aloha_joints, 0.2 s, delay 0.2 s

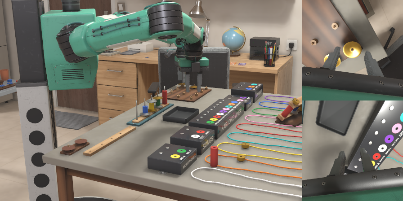R joints 109 44 -113 115 -81 75 -23, 505 -176 151, 0 0 -100, 100 0 0, 34. L joints 91 62 -106 97 89 -76 46, 573 415 53, 0 0 -100, -19 98 0, 56. Torso joints 588. Base. Camera 156 -1776 569, 11 96 -27, 99 -12 -2
[1.596, 1.078, -1.844, 1.686, 1.553, -1.335, 0.795, 0.51, 1.902, 0.761, -1.975, 2.007, -1.409, 1.310, -0.399, 0.31, 0.588, 0.000, 0.000, 0.000]

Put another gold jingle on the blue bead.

[1.582, 1.066, -1.874, 1.674, 1.545, -1.292, 0.798, 0.51, 1.900, 0.760, -1.976, 2.007, -1.412, 1.308, -0.398, 0.31, 0.590, 0.000, 0.000, 0.000]
